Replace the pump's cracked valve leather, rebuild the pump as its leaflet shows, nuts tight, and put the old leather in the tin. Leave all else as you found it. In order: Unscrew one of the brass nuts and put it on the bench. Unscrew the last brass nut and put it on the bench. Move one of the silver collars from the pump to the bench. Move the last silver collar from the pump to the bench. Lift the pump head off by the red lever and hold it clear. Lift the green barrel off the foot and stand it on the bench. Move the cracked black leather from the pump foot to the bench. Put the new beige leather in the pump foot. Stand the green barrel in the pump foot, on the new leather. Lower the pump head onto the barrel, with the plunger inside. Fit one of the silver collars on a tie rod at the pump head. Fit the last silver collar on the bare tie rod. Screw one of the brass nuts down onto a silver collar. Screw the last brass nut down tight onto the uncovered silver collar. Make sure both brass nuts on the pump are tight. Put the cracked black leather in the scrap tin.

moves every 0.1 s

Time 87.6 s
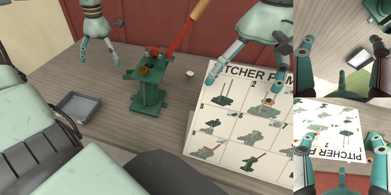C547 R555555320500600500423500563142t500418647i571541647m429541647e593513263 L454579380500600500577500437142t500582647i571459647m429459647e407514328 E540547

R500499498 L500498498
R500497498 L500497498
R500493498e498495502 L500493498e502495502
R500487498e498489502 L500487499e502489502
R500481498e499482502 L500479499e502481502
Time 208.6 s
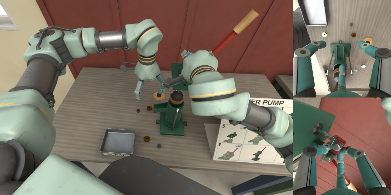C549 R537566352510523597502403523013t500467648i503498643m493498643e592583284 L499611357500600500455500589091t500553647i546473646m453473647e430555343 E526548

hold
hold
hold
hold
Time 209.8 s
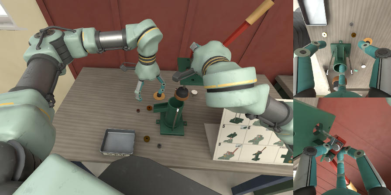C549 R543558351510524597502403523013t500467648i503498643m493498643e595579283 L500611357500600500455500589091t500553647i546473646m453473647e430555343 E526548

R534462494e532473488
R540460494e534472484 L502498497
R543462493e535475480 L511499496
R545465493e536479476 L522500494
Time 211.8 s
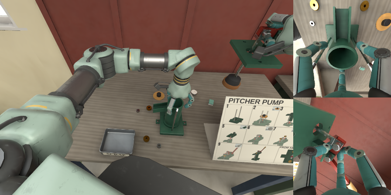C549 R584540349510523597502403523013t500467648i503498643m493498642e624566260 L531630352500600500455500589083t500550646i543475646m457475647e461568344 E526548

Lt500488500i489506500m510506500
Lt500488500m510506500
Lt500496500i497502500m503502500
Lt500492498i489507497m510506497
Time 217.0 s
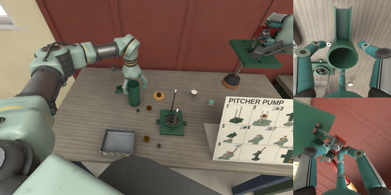C549 R583540349510523597502403523013t500467648i503498643m493498642e624566260 L480637388500600500455500589091t500554646i546473647m454473646e427566341 E526548

hold
hold
hold
hold
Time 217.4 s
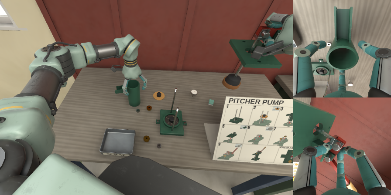C549 R583540349510523597502403523013t500467648i503498643m493498642e624566260 L480637388500600500455500589092t500554646i546473647m453473646e427566341 E526548

hold
hold
hold
hold
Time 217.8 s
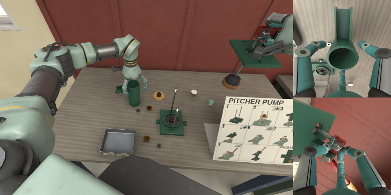C549 R583540349510523597502403523013t500467648i503498643m493498642e624566260 L480637388500600500455500589092t500554646i546473647m453473646e427566341 E526548

L500496497i501500500
L500484497t500502500i502499500m498499500
L501471496t500495500i496502500m504502500
L506459488500500499500t500488500i490506500m511506500
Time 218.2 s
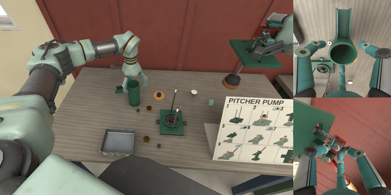C549 R583540349510524597502403523013t500467648i503498643m493498642e624566260 L481631388500600500455500589089t500552646i546473647m454474646e427564341 E526548

L514458476500500498500
L524462463500500496500t500488500i490506500m510506500
L531472454500500495500t500488500i490506500m510506500
L534492450499500494500t500488500i490506500m510506500
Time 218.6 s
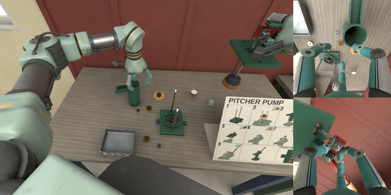C549 R583540349510523597502403523013t500467648i503498643m493498642e624566260 L489620377504600500455502589059t500536647i533481647m467481647e424559341 E526548

L533514451499500494500t500490500i489506500m510506500
L528535457499500494500t500497499i495503499m504503499
L524548464499500494500t500498500i498501500m502501500
L521554468499500494500t500497499i497502499m503502499
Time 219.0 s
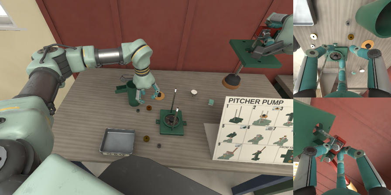C549 R583540349510523597502403523013t500467648i503498643m493498642e624566260 L499632363511599499455505589044t500530646i526485646m474485646e425567341 E526548

L521555470500500494500t500492498i490506497m510505497
L528550472500500495500t500499500i499501500m501500500
L538541475500500495500t500496499i494504498m506503498
L552527481t500503502i504498502m496498502
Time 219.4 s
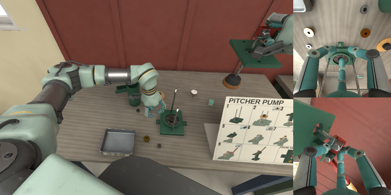C549 R583540349510523597502403523013t500467648i503498643m493498642e624566260 L510649354517599499456509589032t500525645i521488645m479488645e430580339 E526548

L559515487t500503501i502498501
L558509492t500499500i498501500m502501500
L548509495t500501500i501499500m499500500
L530513496t500495499i494503498m506503498
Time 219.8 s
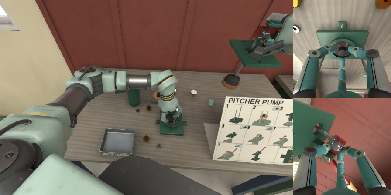C549 R583540349510524597502403523013t500467648i503498643m493498642e624566260 L529654352517599499456509589035t500526646i522488646m478488646e447586340 E526548

L513517497t500499501i499501501m501501501
L502515498t500492501i498501501m502501501
L498509498t500497501i499501502m502501502
L498502499t500495500i497502500m503502500
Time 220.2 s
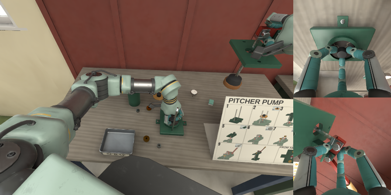C549 R583540349510523597502403523013t500467648i503498643m493498642e624566260 L531659352517598499456509589028t500521647i520489647m480489647e452589339 E526548

Lt500501500i496502500m504502500
Lt500495498i495503497m506503497
Lt500491496i491505495m510506495
Lt500490496i490506494m511506494
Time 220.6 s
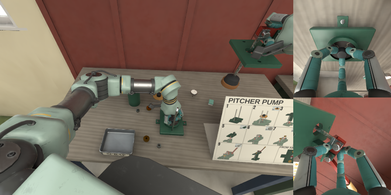C549 R583540349510523597502403523013t500467648i503498643m493498642e624566260 L531659352517598499456509589023t500519646i517490646m483490646e452589339 E526548

hold
Lm510506495
hold
L498498499
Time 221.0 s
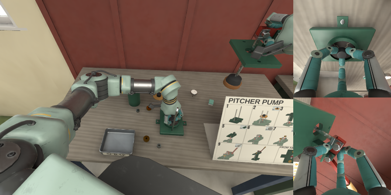C549 R583540349510523597502403523013t500467648i503498643m493498642e624566260 L531659352517598499456509589023t500519646i517490646m483490646e452589338 E526548

hold
hold
hold
L499497499
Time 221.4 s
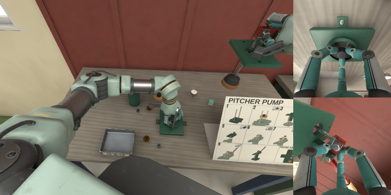C549 R583540349510523597502403523013t500467648i503498643m493498642e624566260 L531659352517598499456509589023t500519646i517490646m483490646e452589339 E526548

L499491499
L499484499
L499480499
L497480498
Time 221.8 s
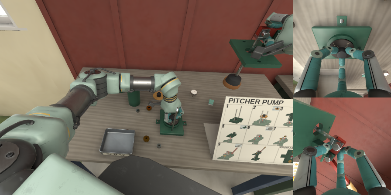C549 R583540349510523597502403523013t500467648i503498643m493498642e624566260 L531655353517598499456509589023t500519646i517490646m483490646e451587339 E526548

L486486499t500491496i489506495m510507494
L473491500t500490495i488507494m512508493
L456495501t500488495i486508493m514509493
L445496501m514509493
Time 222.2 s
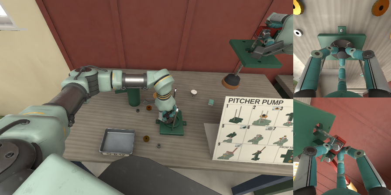C549 R583540349510523597502403523013t500467648i503498643m493498642e624566260 L521652353517598499456509589022t500518646i517490646m483490646e444585340 E526548

L437499501
L436502500
L436507499
L439511498
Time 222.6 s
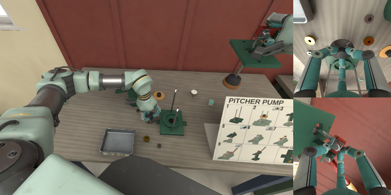C549 R583540349510523597502403523013t500467648i503498643m493498642e624566260 L503653354518598499456509589022t500518646i517490646m483490646e425584336 E526548

L446514497
L456516497
L472517497
L485518498t500491496i489506495m511507495
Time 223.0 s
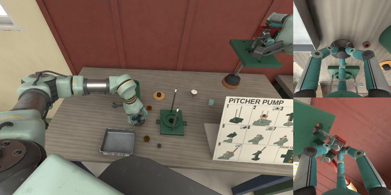C549 R583540349510523597502403523013t500467648i503498643m493498642e624566260 L487659353518598499456509589022t500518646i517490646m483490646e412584330 E526548

L495515498t500497499i496502499m504502499
L499510498t500501500i501500500m499500500
Lt500502500i502499500m498499500
Lt500503499i503499499m497499499
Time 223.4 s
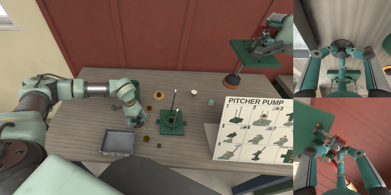C549 R583540349510523597502403523013t500467648i503498643m493498642e624566260 L486664353518598499456509589026t500520646i519489646m481489646e411586329 E526548

Lt500505500i503498500m497498500
Lt500508500i505497500m495497500
Lt500508501
Lt500508501i503498501
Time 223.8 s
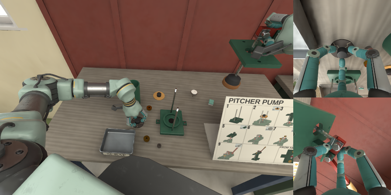C549 R583540349510523597502403523013t500467648i503498643m493498642e624566260 L486664353517598499456509589037t500527646i523487646m477486646e411586330 E526548

Lt500506501
Lt500505501
Lt500502501i499501500m501501500
Lt500494498i492504497m508504497
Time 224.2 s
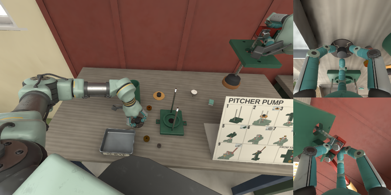C549 R583540349510523597502403523013t500467648i503498643m493498642e624566260 L486664353517598499456509589039t500530646i523487646m476486646e411586330 E526548

Lt500489496i486508494m514508494
Lt500486495i485509493m515509493
Lt500503502i507496503m493496503
Lt500506503i511494504m490494504
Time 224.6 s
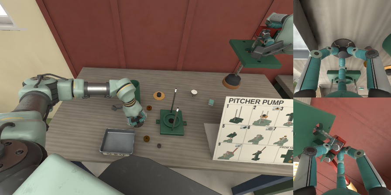C549 R583540349510524597502403523013t500467648i503498643m493498642e624566260 L486664353517598499456509589028t500524645i518490645m482489645e411586329 E526548

Rm530489474 Lt500507503i512493504m488494504
Li506497501m495497501
Lt500504502m499500500
Lt500503501m502501499
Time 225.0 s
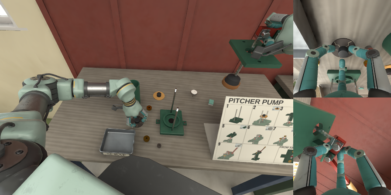C549 R583540349510523597502403523013t500467648i503498643m493498643e624566260 L486664353517598499456509589042t500528647i525486647m474485647e411586330 E526548

Lm502501500
Li500500501
Li499500500
hold
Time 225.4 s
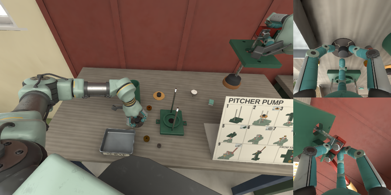C549 R583540349510523597502403523013t500467648i503498643m493498643e624566260 L486664353517598499456509589041t500528647i525486647m476486647e411586330 E526548

hold
hold
L502488500500499500500t500505501i501499500m498499500
L506478503500497500500t500503501i499500500m500500499
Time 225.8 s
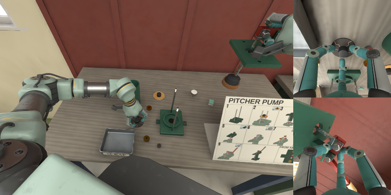C549 R583540349510523597502403523013t500467648i503498643m493498643e624566260 L486662353517598499455509589043t500531647i525485647m475486647e412586330 E526548

L517476510501490500500t500501500m501500500
L527484516500484500500t500497499i499501500m501500500
L537492520500479500500t500497499
L540496523500477500500
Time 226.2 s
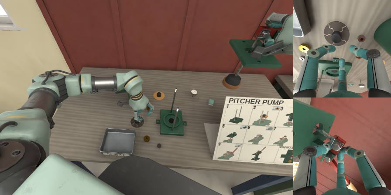C549 R583540349510523597502403523013t500467648i503498643m493498643e624566260 L496657359517598502440509579041t500529647i524486647m476486647e418585333 E526548

L539496525500476500500
L536496527501476500500t500499500
L531496529501476500500
L527496531501476500500
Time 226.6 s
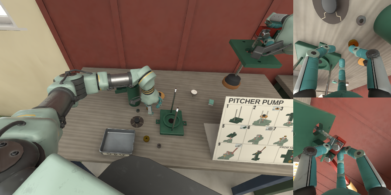C549 R583540349510524597502403523013t500467648i503498643m493498643e624566260 L507657369516599507420509559040t500528647i524486647m476486647e432588337 E526548

L522496535501476500500
L519496538501476500500
L515496541501477500500
L511496544501477500500
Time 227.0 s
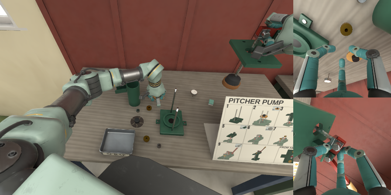C549 R583540349510523597502403523013t500467648i503498643m493498643e624566260 L514656383513599511407508535040t500528647i524486647m476486647e445588339 E526548

L508496544501477499500
L507496542501478499500
L505496533501482500500
L504496524501487500500
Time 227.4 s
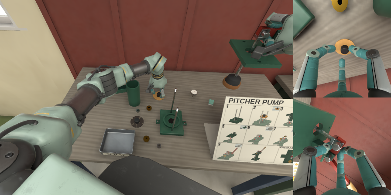C549 R583540349510524597502403523013t500467648i503498643m493498643e624566260 L516656398510599514401509511040t500528647i524486647m476486647e459586339 E526548

L501497512501492500500
L500497505
hold
hold
hold
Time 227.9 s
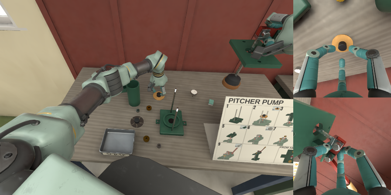C549 R583540349510523597502403523013t500467648i503498643m493498643e624566260 L517656401510598515401509506040t500528647i524486647m476486647e464585339 E526548

hold
hold
L498498496
hold
L498497496
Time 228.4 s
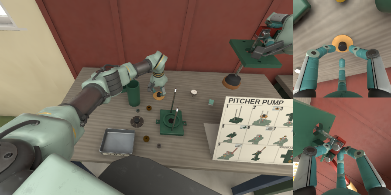C549 R583540349510523597502403523013t500467648i503498643m493498643e624566260 L517656400509598515401509506040t500528647i524486647m476486647e463585339 E526548

hold
hold
hold
L499506498
L499514500
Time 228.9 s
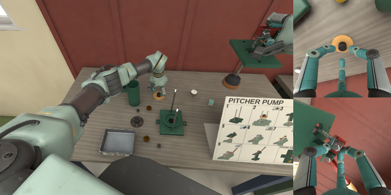C549 R583540349510523597502403523013t500467648i503498643m493498643e624566260 L517656400510598515401509506040t500528647i524486647m476486647e464585339 E526548

L499519499t500496498i495503498m505503498
L499516499t500496500i497502500m503502500
L499510497t500493500i494503500m506504500
L498506497t500497500i496502499m504502499
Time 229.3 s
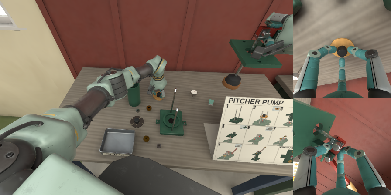C549 R583540349510523597502403523013t500467648i503498643m493498643e624566260 L517663401509598515401509506032t500524646i521488646m479488646e468588337 E526548

Lt500498500i498501500m501501500
Lt500496500i497502500m503502500
hold
Li497502501
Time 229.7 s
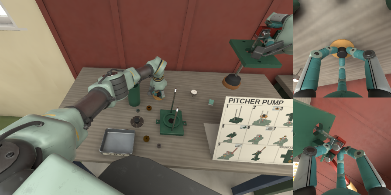C549 R583540349510523597502403523013t500467648i503498643m493498643e624566260 L517664401509598515401509506026t500521646i518489646m482489646e469588337 E526548

Lt500497499i496503498m504502498
Lt500493496i490506494m510506494
L498495496t500488494i484509491m516509491
L498483494500501500500m515509492
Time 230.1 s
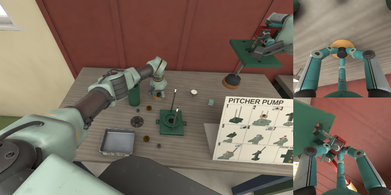C549 R583540349510523597502403523013t500467648i503498643m493498643e624566260 L517664401509598515401509506022t500519646i517490646m483490645e469588337 E526548

L497472491500503500500i486508492m514508493
L495471483500509500500
L492479474500516500500
L489489466500521500500
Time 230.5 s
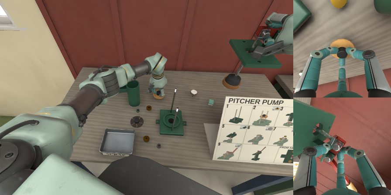C549 R583540349510523597502403523013t500467648i503498643m493498643e624566260 L516657397510599514401508514022t500519646i517490646m484491645e459586339 E526548

L489493462500523499500
L489495460500524499500
L490495460499524500500
L490495461499524500500
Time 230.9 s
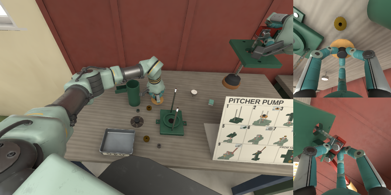C549 R583540349510523597502403523013t500467648i503498643m493498643e624566260 L513655384514598511409509541022t500519646i517490646m484491645e445587339 E526548

L490495461499524500500
L489495461500524500500
L490495461500524500500
L490495462500524500500
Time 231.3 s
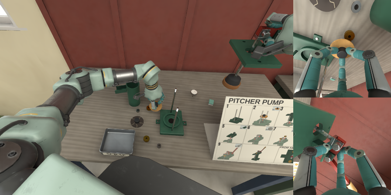C549 R583540349510523597502403523013t500467648i503498643m493498643e624566260 L510654372516598506424508565022t500519646i517490646m484491645e436586338 E526548

L491495463500524500500
L493495465500524500500
L499496466500522500500
L513497469499518500500
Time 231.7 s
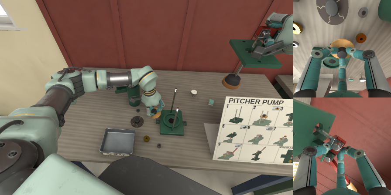C549 R583540349510523597502403523013t500467648i503498643m493498643e624566260 L508653360517598502445508583022t500519646i517490646m484491645e431585337 E526548

L530498473499513500500
L546499480499508500500
L553500488
L548500493
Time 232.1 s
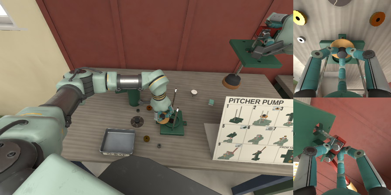C549 R583540349510523597502403523013t500467648i503498643m493498643e624566260 L521654353517598499456509589022t500519646i517490646m484491645e442587339 E526548

L536500496
L519499497
L508499498
hold
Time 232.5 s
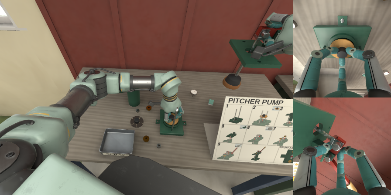C549 R583540349510523597502403523013t500467648i503498643m493498642e624566260 L530654352517599498456509589022t500519646i517490646m484491645e451588339 E526548

hold
hold
hold
hold
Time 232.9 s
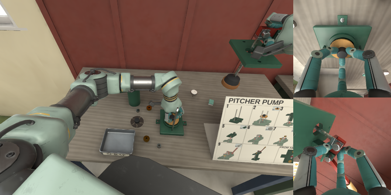C549 R583540349510523597502403523013t500467648i503498643m493498643e624566260 L531655352517599499456509589022t500519646i517490646m484491645e452588339 E526548

Li486509492m514507493
hold
L499497499
hold
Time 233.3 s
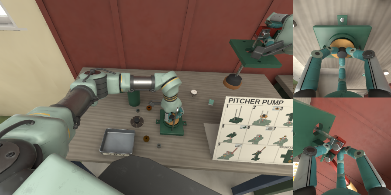C549 R583540349510523597502403523013t500467648i503498643m494498643e624566260 L531655352517599499456509589022t500519646i517491646m484491645e451588339 E526548

hold
L499498499
hold
hold
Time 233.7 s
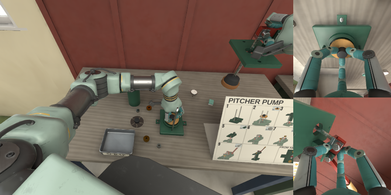C549 R583540349510523597502403523013t500467648i503498643m493498643e624566260 L531654353517599499456509589022t500519646i517491646m484491645e452588339 E526548

hold
L498502498502500501500
L499507497503500503500
L499510497
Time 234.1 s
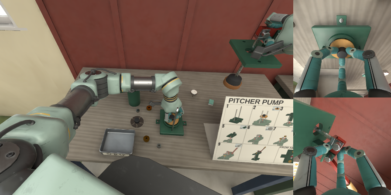C549 R583540349510523597502403523013t500467648i503498643m494498642e624566260 L531656353516599500456507589022t500519646i517491646m484491645e452588339 E526548

L499508498t500491496i489507494m510505495
L499506498t500497499i496502499m503502499
L499503498t500501500i501500500m499500500
Lt500502500i502499500m498499500
